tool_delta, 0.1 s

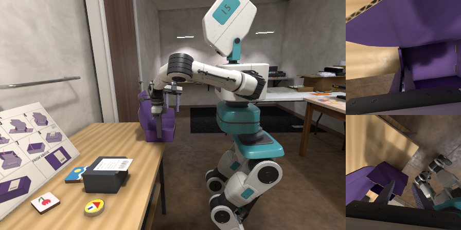R -16 294 1165, -4 87 -49, 94 20 29, 60. L -85 364 916, 0 100 0, 8 0 100, 8. Base. Camera 1206, -1 27 96, 100 4 0

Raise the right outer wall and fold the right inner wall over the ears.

R492483509491512457501 L499500508500500500492 B500500500
